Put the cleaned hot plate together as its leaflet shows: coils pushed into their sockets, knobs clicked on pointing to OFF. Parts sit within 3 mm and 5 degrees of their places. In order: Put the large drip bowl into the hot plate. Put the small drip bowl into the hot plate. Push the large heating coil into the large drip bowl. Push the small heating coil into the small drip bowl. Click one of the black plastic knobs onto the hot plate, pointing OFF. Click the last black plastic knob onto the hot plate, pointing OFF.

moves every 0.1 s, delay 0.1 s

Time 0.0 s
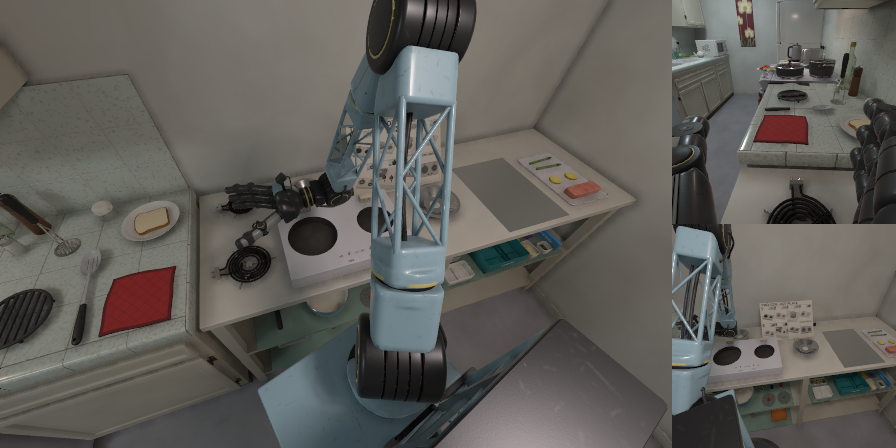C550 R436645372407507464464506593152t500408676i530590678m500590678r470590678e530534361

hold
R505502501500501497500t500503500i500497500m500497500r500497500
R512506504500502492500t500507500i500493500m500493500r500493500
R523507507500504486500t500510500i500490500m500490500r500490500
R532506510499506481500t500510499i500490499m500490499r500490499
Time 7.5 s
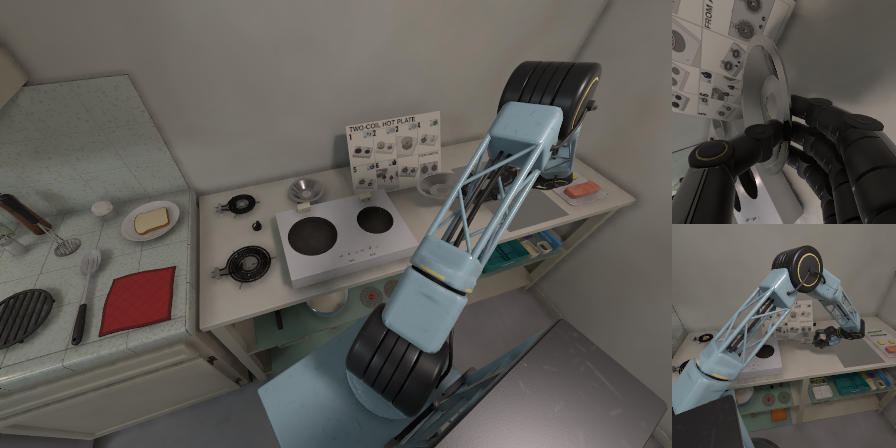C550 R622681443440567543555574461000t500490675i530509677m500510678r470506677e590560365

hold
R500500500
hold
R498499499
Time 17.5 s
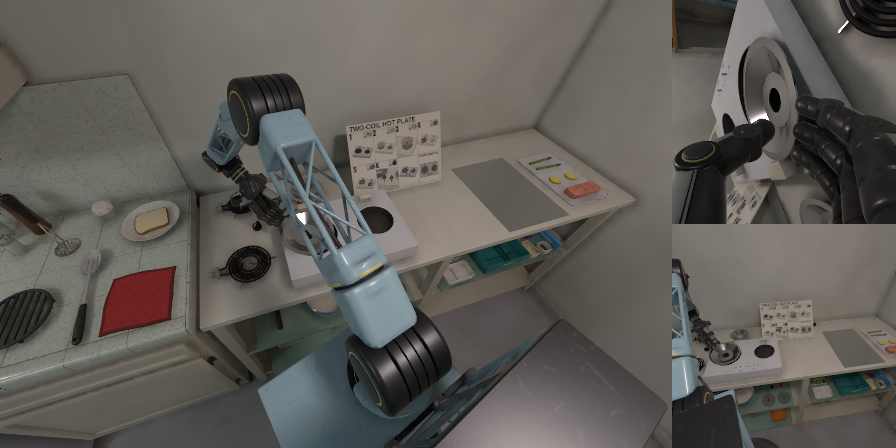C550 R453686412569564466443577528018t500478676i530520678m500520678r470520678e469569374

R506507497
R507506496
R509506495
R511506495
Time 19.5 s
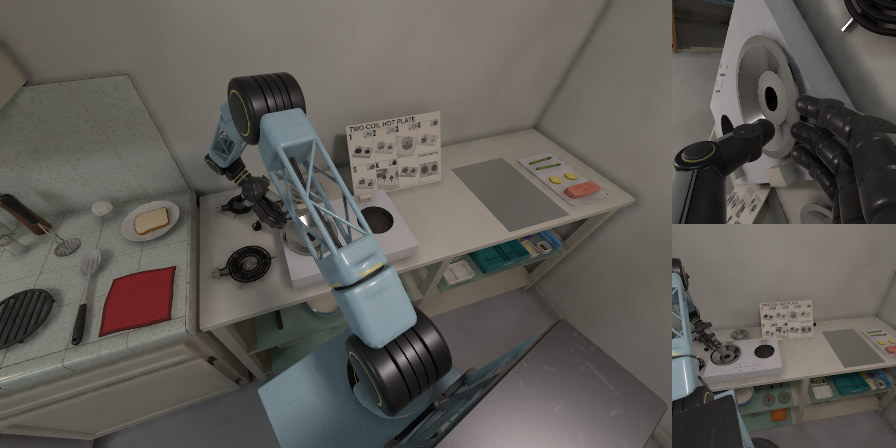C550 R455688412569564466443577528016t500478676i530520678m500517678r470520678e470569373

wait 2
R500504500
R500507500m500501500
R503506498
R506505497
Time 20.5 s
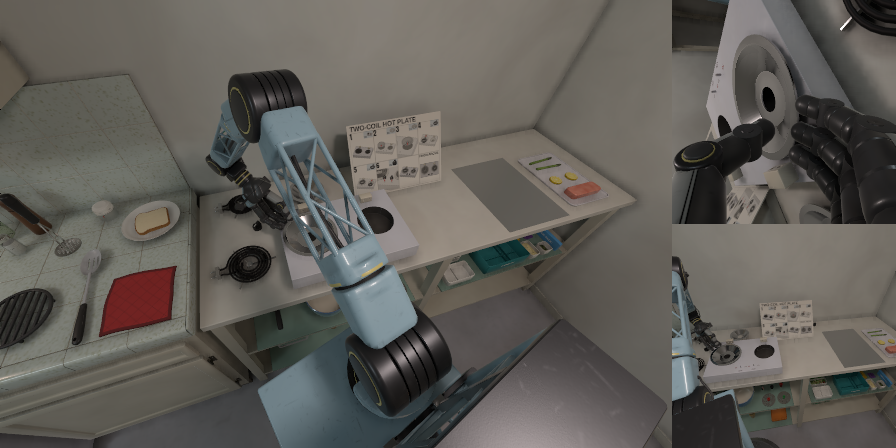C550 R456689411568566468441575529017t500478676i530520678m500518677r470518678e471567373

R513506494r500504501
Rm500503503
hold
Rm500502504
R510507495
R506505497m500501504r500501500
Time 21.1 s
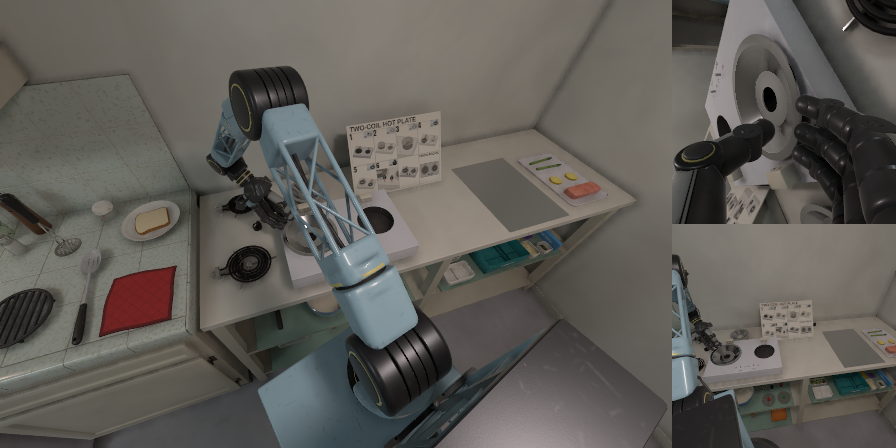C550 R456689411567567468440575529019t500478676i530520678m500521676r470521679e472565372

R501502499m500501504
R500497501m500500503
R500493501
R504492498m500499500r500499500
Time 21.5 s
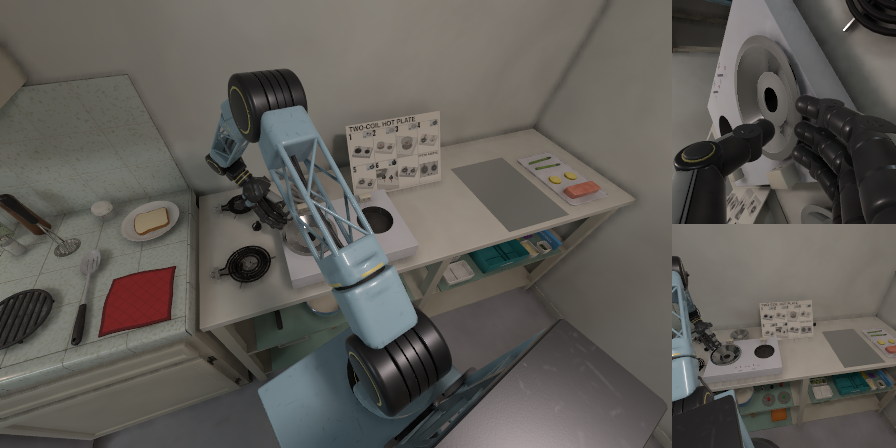C550 R455688411568565467442576528020t500478676i530520678m500522680r470521679e470567373

R508495495m500497499
R508500495m500495498
R507505496m500491497
R506508497m500487496r500499500e503505505
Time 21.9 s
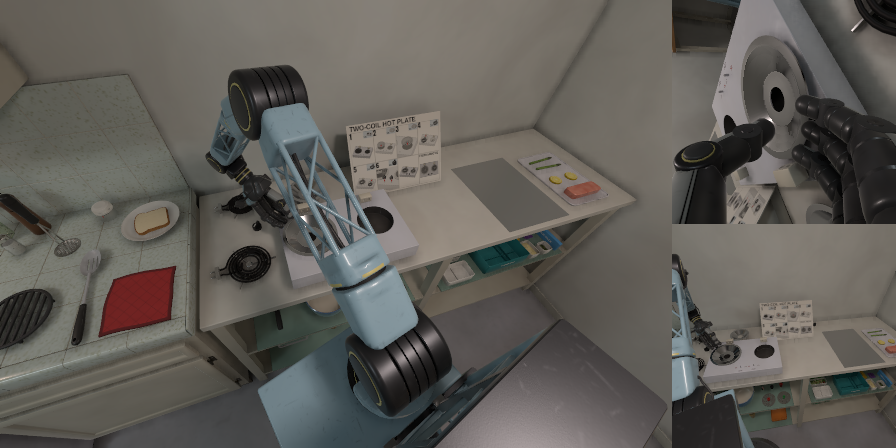C550 R457686410569565467442576528028t500478676i530520678m500530682r470520678e471565372

R506509497m500486496
R506507497m500486496
Rm500487497
R507504496m500487497
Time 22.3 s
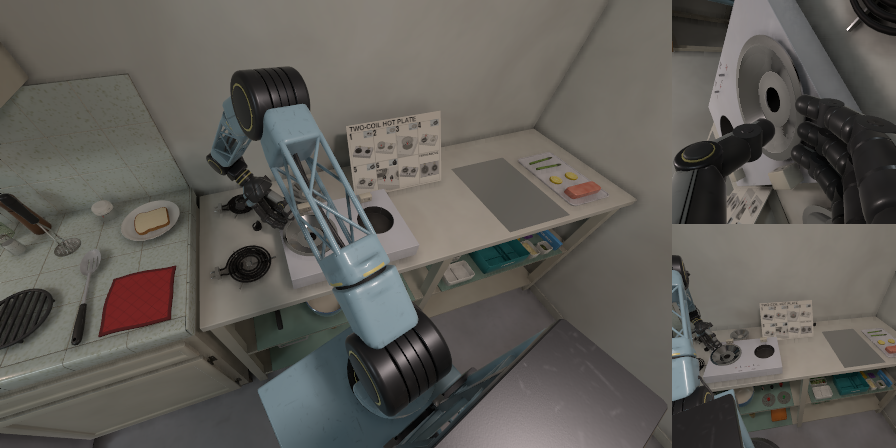C550 R457688411568565467441576528023t500478676i530520678m500524679r470520678e472566373

Rm500487497
R506503497m500486497
R502503499m500486497
R496503502m500485497
R493501503
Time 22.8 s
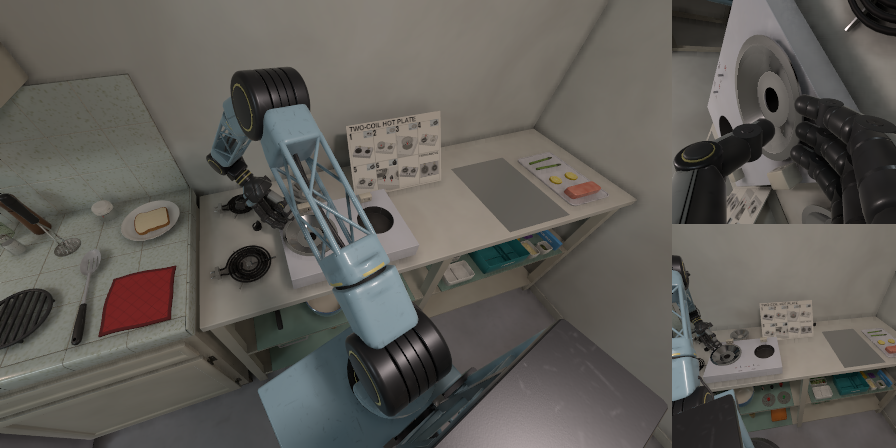C550 R456688411568565467441576528020t500478676i530519678m500521678r470519678e472566373

R493498504
R495494503m500497499r500501500
R499490500m500504501
R505490497m500509502
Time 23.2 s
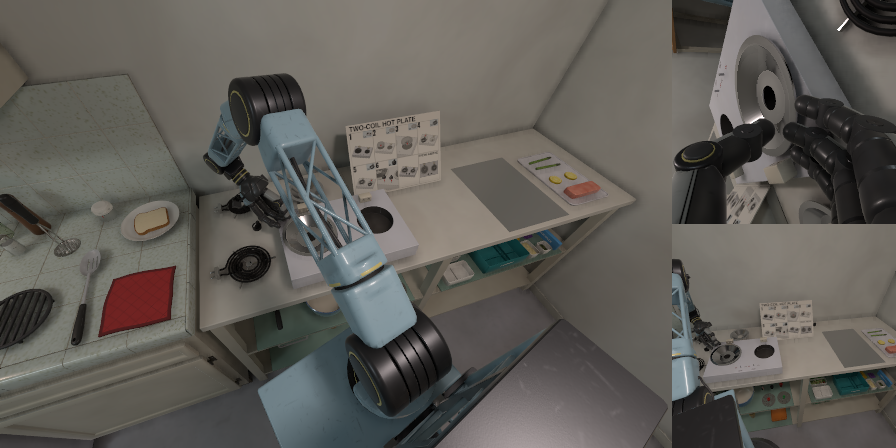C550 R453687412569564466442577528007t500478676i530519678m500509676r470519678e470569374

R510493495m500510502
R512497495
R511499495
R508503496
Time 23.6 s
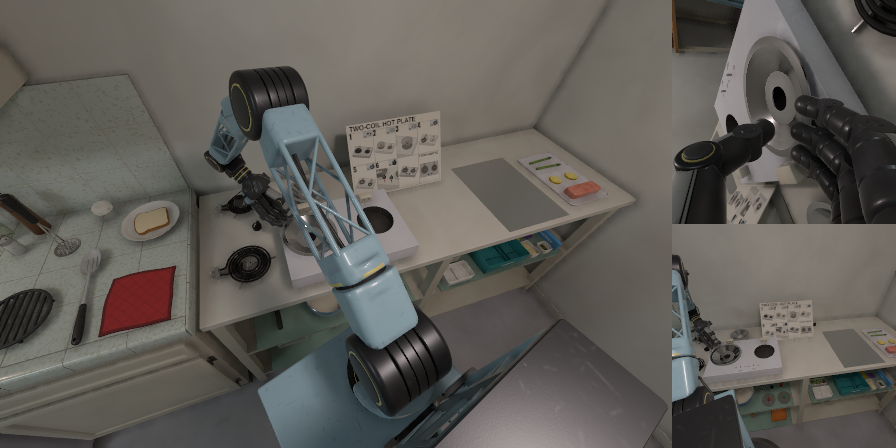C550 R457684411569564466443577528016t500478676i530519678m500518678r470519678e472565372

R504504498
R501503499
R500501500
hold
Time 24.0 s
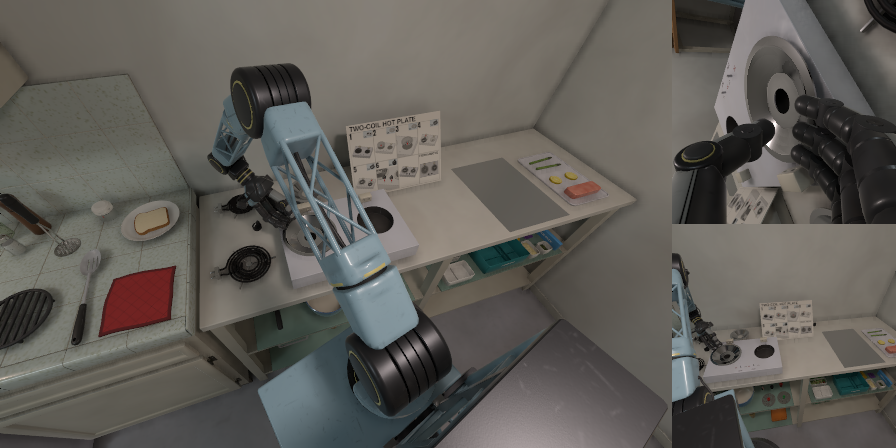C550 R459686410569564466443577528018t500478676i530519678m500519678r470519678e472564372

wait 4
R501500500
hold
hold
hold
R500503500
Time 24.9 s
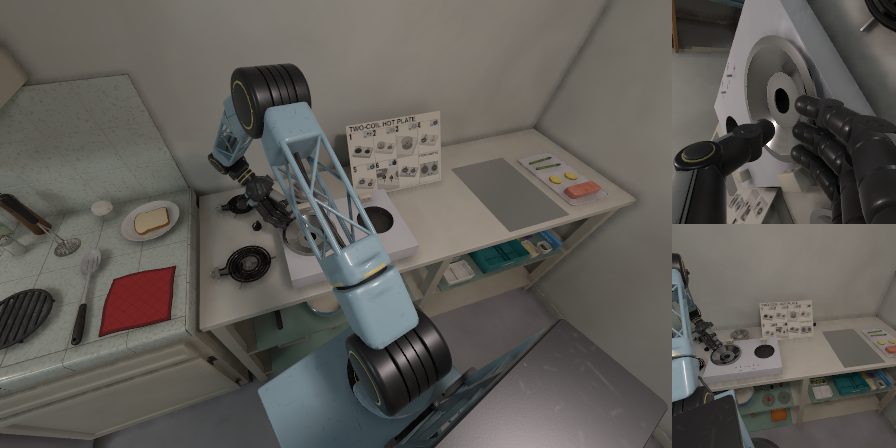C550 R459686410569564466443577528018t500478676i530519678m500519678r470519678e472564372

R500505500
R500507500
R500506500
R501504499
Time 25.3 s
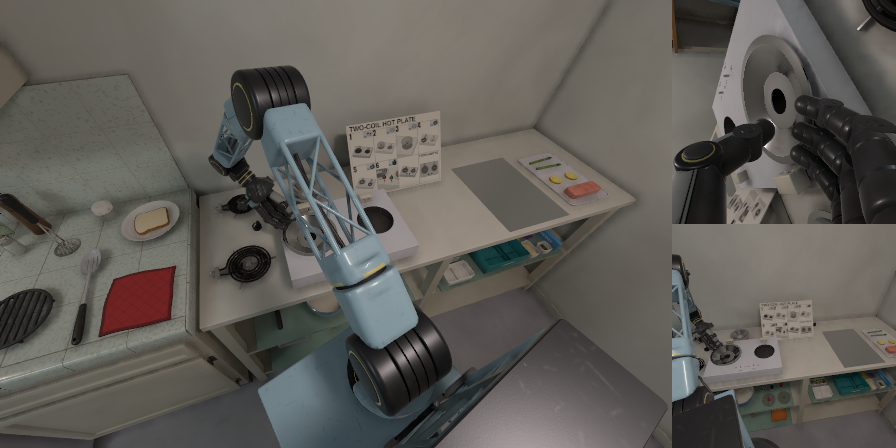C550 R459688410569564466443577528016t500478676i530518678m500518677r470518678e472565373

Rm500503501
R501503499i500503501m500504502r500503501
Rm500505502
R501502499r500504501
R501498499i500504501m500506502
R501493499500500499500m500507502r500505501
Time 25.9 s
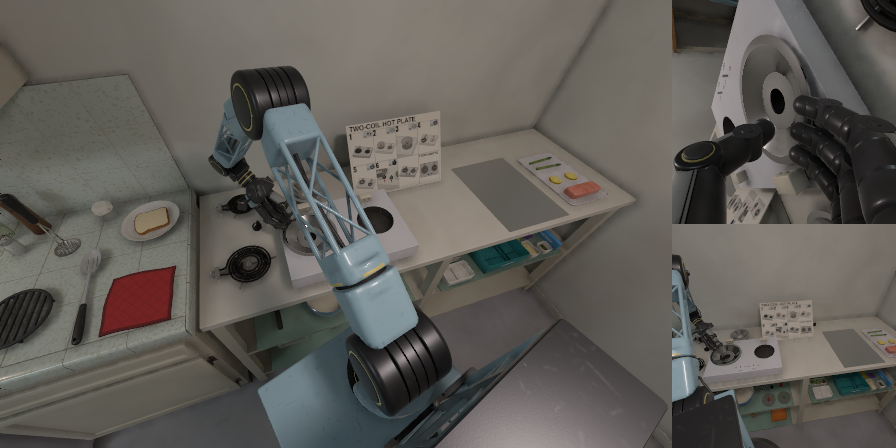C550 R459688410569564466442577528015t500478676i530518677m500517677r470517677e472566373

R501491496505500497500m500506502
R501492493510500495500i500499500m500501500r500500501
R500494491512500494500i500499500m500498500r500498500
R500497492512499494500m500497499
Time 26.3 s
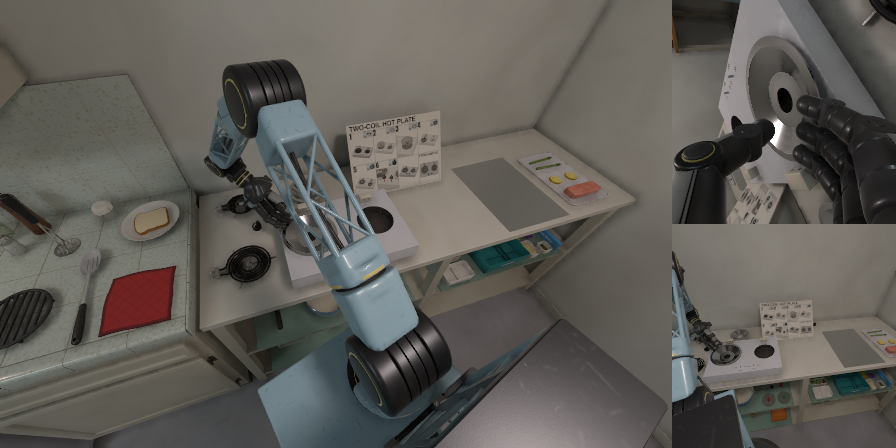C550 R459685408572564472446577535021t500478676i530520678m500523679r470522679e471562369

R500498495508499496500
hold
hold
hold
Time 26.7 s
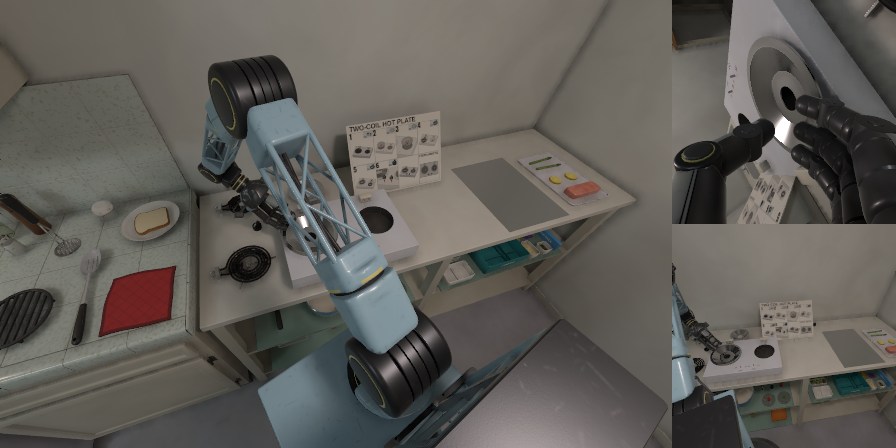C550 R459684406575563479449575542019t500478676i530520678m500520678r470520678e467559364

R500504499500501500500
R500507499
R500508500
R500506500
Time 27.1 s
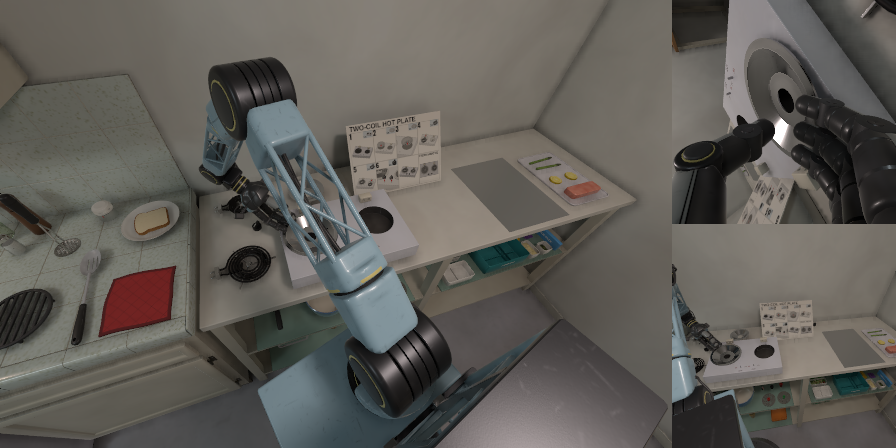C550 R459686406575562478450575542019t500478676i530519678m500520678r470520678e467560365

R500504500
hold
hold
hold
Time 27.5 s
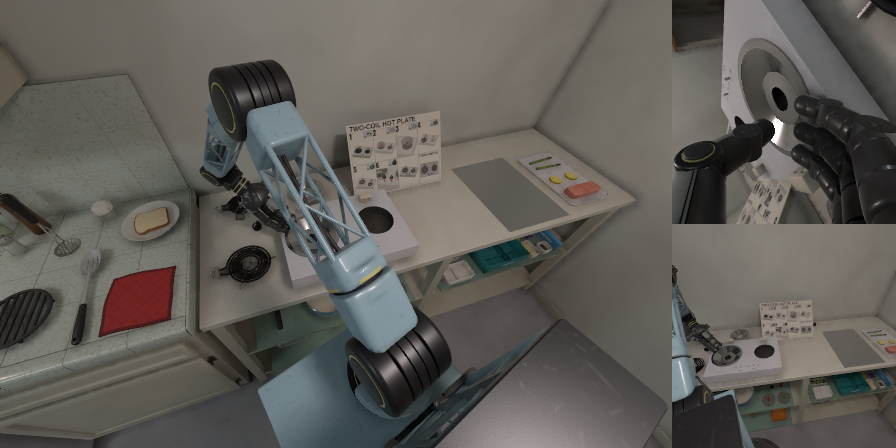C550 R459687406575562478450575542019t500478676i530518678m500520678r470520678e466561365

R502500499
R503501498i500502500
R504501497
R504501497
hold
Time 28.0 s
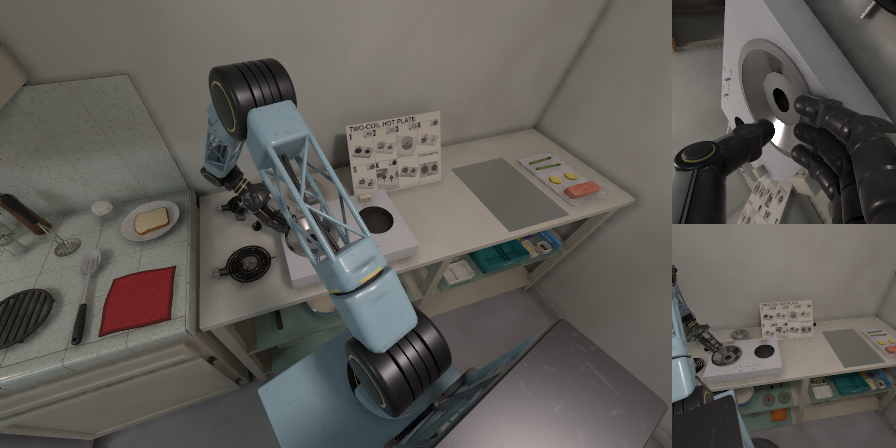C550 R460687406575563478449575542019t500478676i530518678m500520678r470520678e467560365

Ri500503501
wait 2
R501501499i500504502
R502500499
R502498499
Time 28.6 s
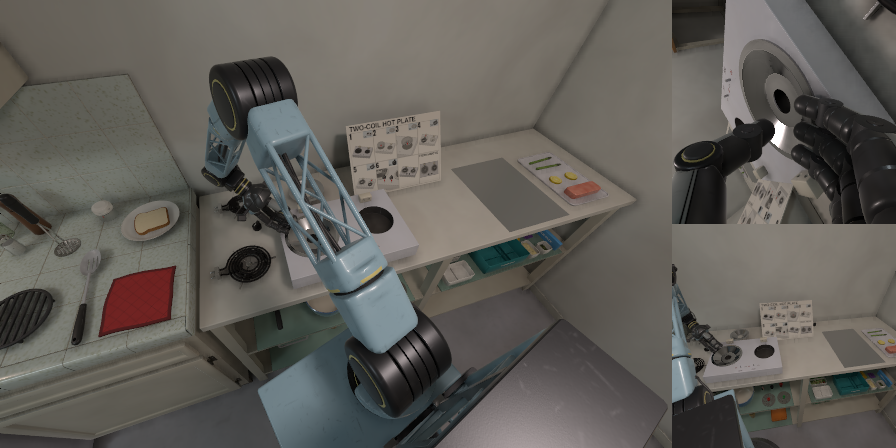C550 R461687405574563478449575542019t500478676i530519678m500520678r470520678e467560365

R502494500
R500486500i500502500
R499480500i500499499
R499485500i500498499
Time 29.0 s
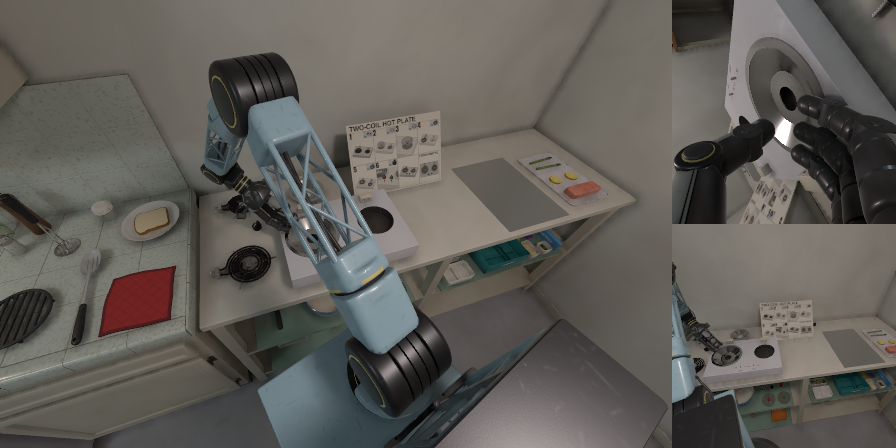C550 R461683405575563478449575542019t500478676i530522679m500520678r470520678e468558364

hold
hold
hold
R499499505502497505500
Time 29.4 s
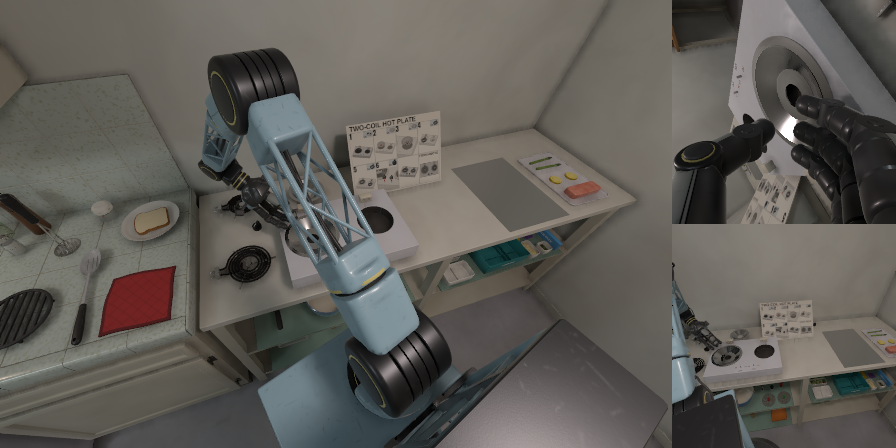C550 R461681405575563478449575542019t500478676i530520678m500520678r470520678e469556363

R497499512504493511500
R496498520505489517500e526475493
R494498528505484520500
R491499539504478520500
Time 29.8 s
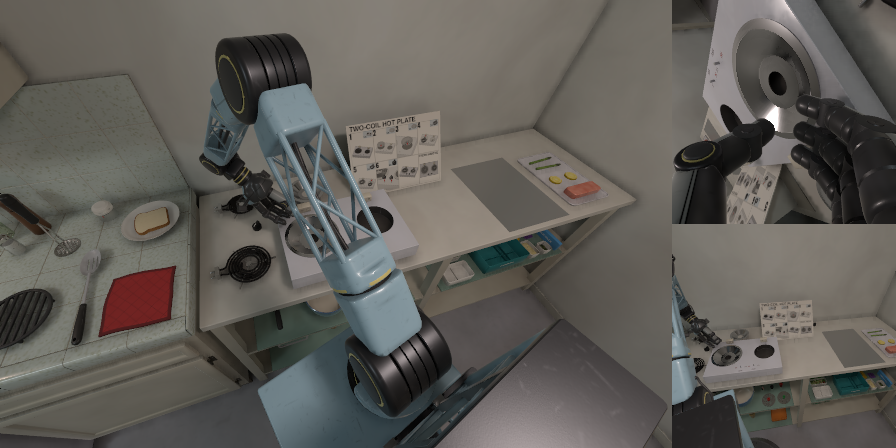C550 R459681412565576490433563539019t500478676i530520678m500520678r470520678e474550361

R487501548503473518500
R484504555501471511500
R483506559499470502500
R483511558498471492500
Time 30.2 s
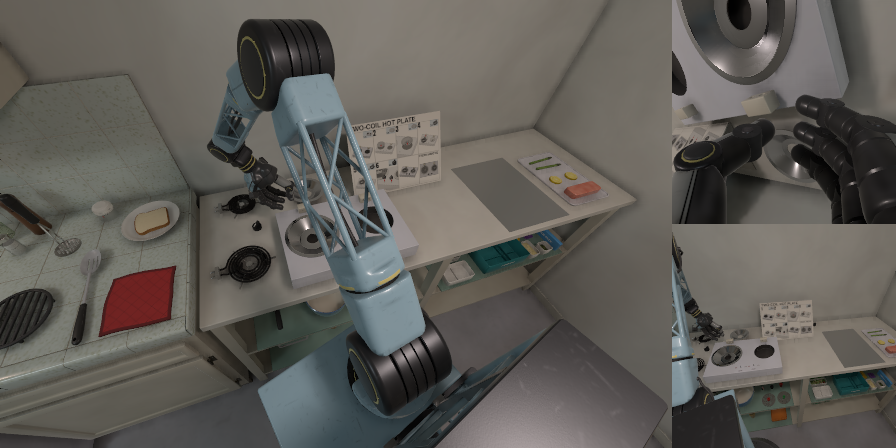C550 R453682432548587512412547509019t500478676i530520678m500520678r470520678e483546362

R483515555497473484500
R485517545497479479500
R488519535498485479500e463551517
R491520522500490483500e471542511
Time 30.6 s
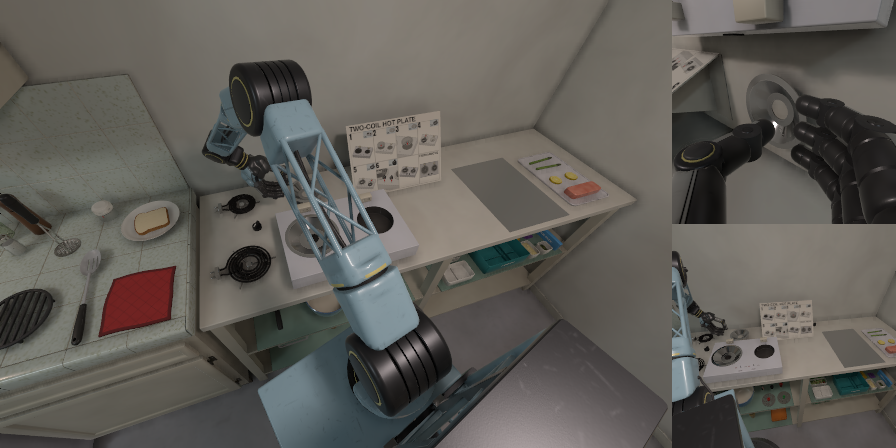C550 R448687452558578523424562480019t500478676i530520678m500520678r470520678e473562371

R496518513501494489500
R498511506501497494500
R499504502501498498500
hold
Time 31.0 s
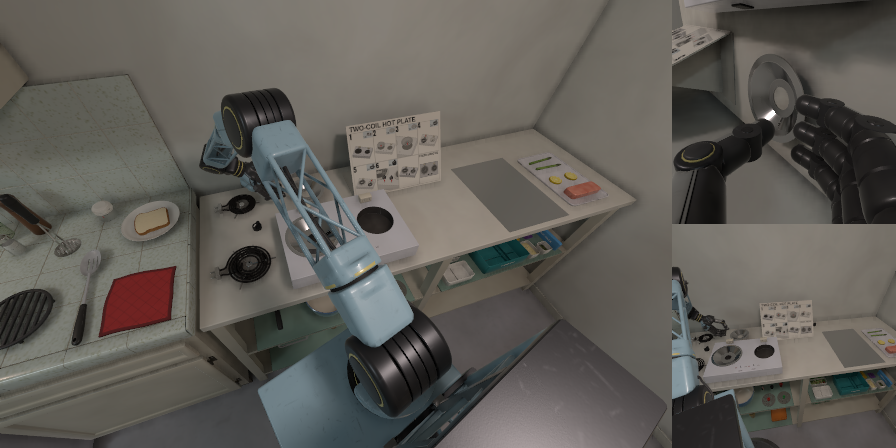C550 R445694459568567529438574473019t500478676i530520678m500520678r470520678e464576375

hold
R503511501
R505522503
R507528505
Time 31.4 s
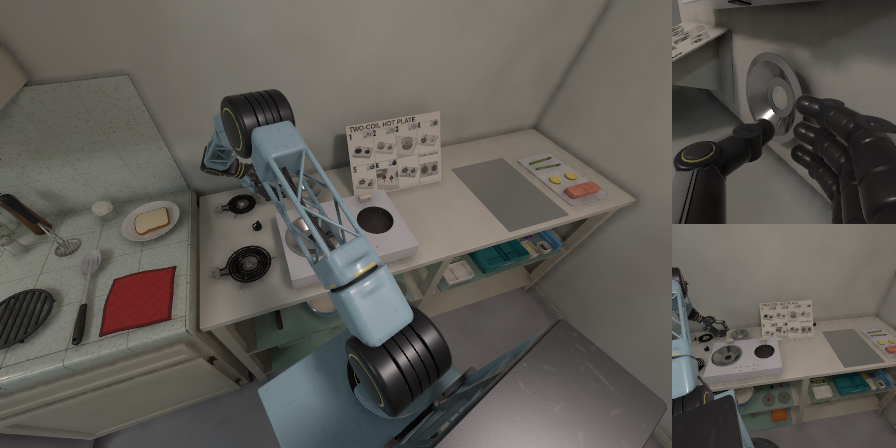C550 R446697459568567530439574473019t500478676i530520678m500520678r470520678e463577375

R508526506
R510519505
R512511505
R513504505
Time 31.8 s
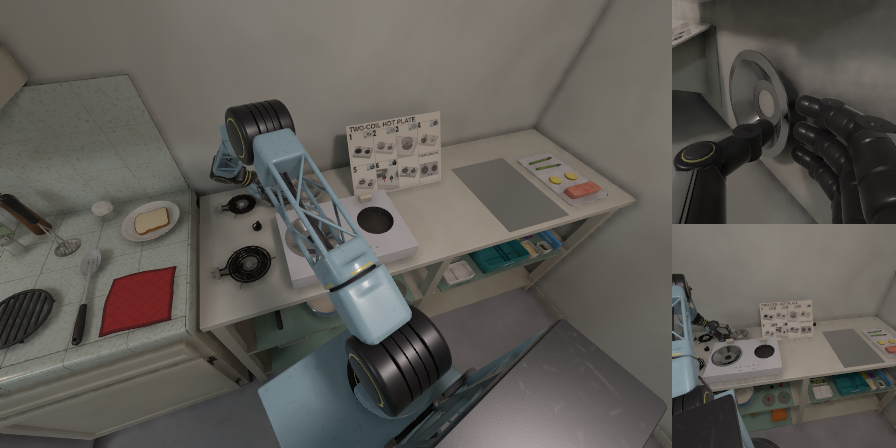C550 R449706461568567530439574473019t500478676i530520678m500520678r470520678e463583378

R513501505
R509500504
R504500502501500500500
hold
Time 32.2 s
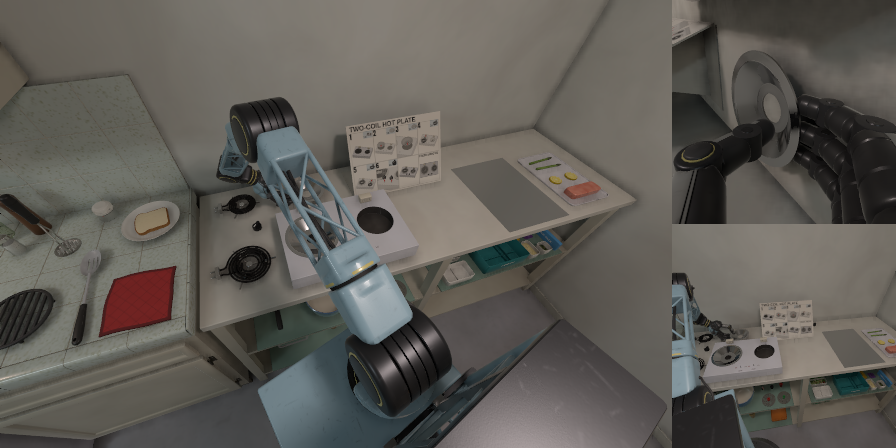C550 R453707463568567530439574473018t500478676i530519678m500520678r470519678e465583379

hold
Rt500501500i500498500m500498500r500498500
Rt500504500i500495500m500495500r500494500
Ri500495500
Rt500504500i500495500m500495500r500494500
Rt500504501i500495500m500495500r500494500
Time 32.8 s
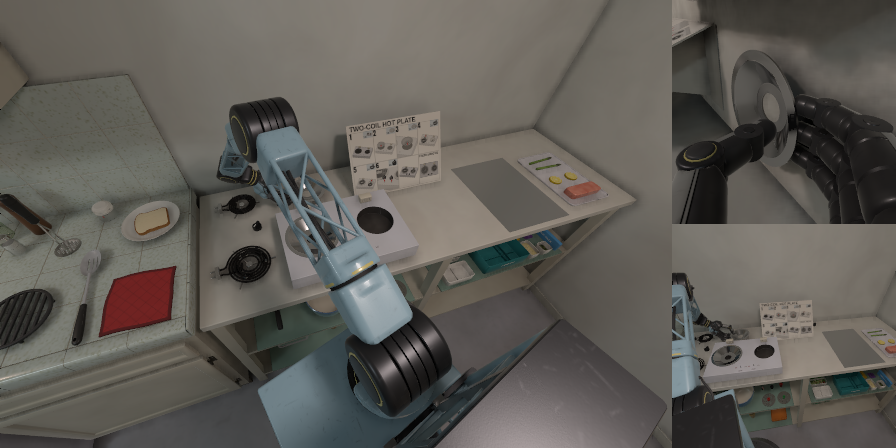C550 R454707463568567530439574473014t500480676i530517678m500517678r470517678e465583379

Rt500504501i500495500m500495500r500494500
Rt500505500i500495500m500495500r500494499
Rt500506500i500495500m500495500
Rt500506500m500496500
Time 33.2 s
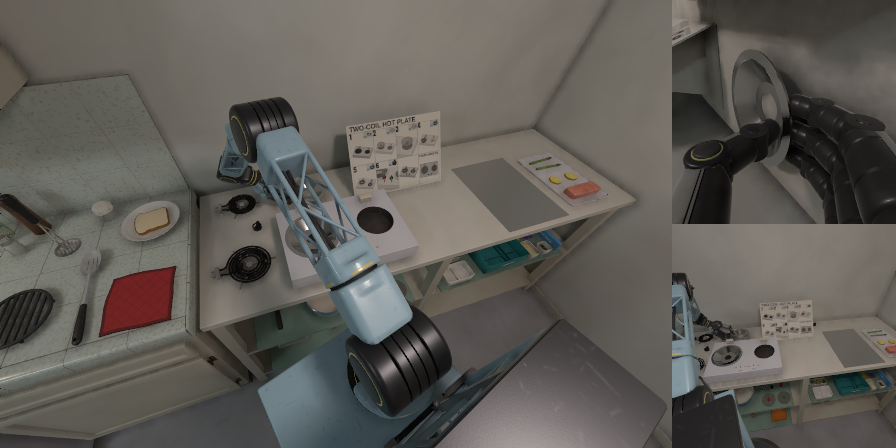C550 R454707463568567531439574473003t500485676i530510678m500511678r470509678e465583379

Rt500505498i500498499m500498499r500497499
R500498500t500513493i500493496m500493496r500492496
R500488500t500521488i500489494m500489494r500488494
R500475500t500522488i500488494m500487494r500487494
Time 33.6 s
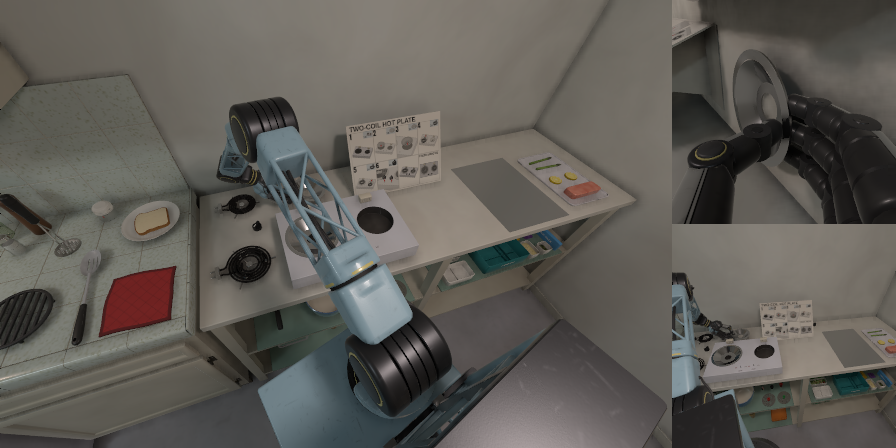C550 R454706463568567530439574473000t500488676i530508678m500509678r470507678e465583379

R500465500r500488495
R501461500e511476492
R501460500e512477493
R501461500
